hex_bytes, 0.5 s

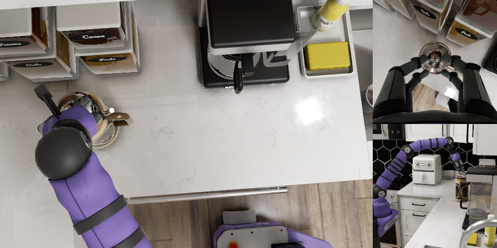R -221 787 115, -22 92 34, 84 0 54, 27, tips 18 -22 147, 18 21 146, -18 21 146, -18 -21 146. Camera 1062, 1 99 13, 100 -1 0

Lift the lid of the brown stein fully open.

7F57FF81D8037D87E3EB380086F7FA8007B57F98007B57F980084B7F9
